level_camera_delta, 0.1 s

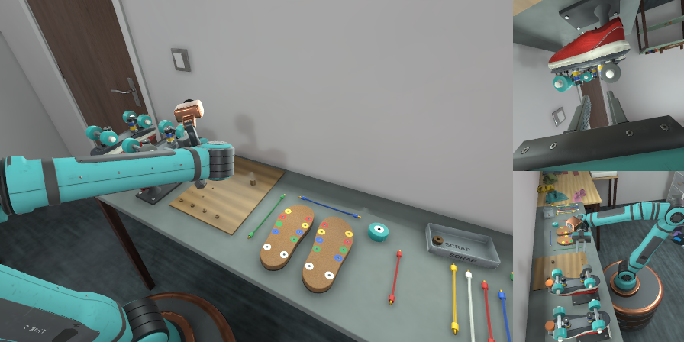R -274 381 663, -72 20 67, -68 2 -73, 30. Camera 1413, -3 59 81, 100 5 0

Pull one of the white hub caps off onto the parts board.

R480522499509483513500
